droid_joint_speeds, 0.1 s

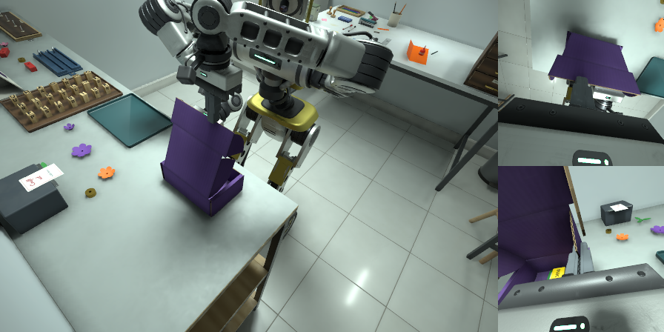R joints 116 -1 -131 125 -152 102 -37, 459 -25 110, 99 -4 -16, -4 -100 0, 2. L joints 123 22 -96 79 -61 102 -124, 451 91 252, 1 1 -100, -4 -100 -1, 0. Torso joints 325. Base. Camera 820 420 618, -59 -36 -72, -59 80 9

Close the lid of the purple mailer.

[0.04, 0.10, 0.09, 0.03, 0.10, -0.16, -0.08, 0.76, 0.00, 0.00, 0.00, 0.00, 0.00, 0.00, 0.00, 1.00, 0.001, 0.000, 0.000, 0.00]
